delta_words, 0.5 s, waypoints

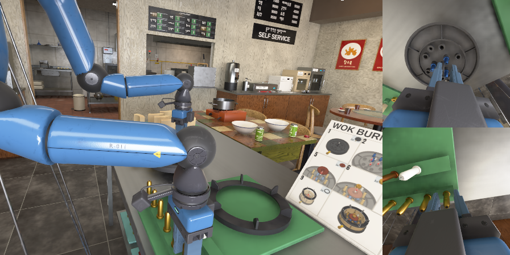R 13 356 352, 0 100 0, 45 0 -89, 36. L -23 289 863, 0 100 0, -38 0 -93, 23. Base. Camera 1226, 2 27 96, 100 -7 0

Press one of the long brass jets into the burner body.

R down 2 tipaway 0 close 36 L right 0
